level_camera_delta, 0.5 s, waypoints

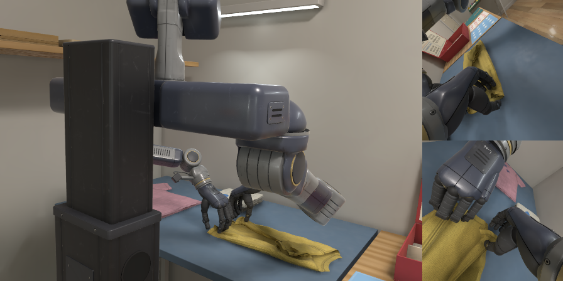R 119 454 1198, 0 100 -1, -78 0 62, 36, tips 15 22 124, 21 73 125, 4 72 125, -12 73 121, -28 75 109. L 28 462 1115, 4 100 -3, -79 5 61, 36, tips 15 -21 124, 21 -72 126, 4 -72 125, -12 -73 122, -28 -75 110. Base. Camera 484, 1 16 99, 100 -4 0

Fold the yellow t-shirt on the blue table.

R499511501501499500501t500499500i500500500m500500500r500500500l500500500 L500502500t500500500i500500500m500500500r500500500l500500500 B500500500
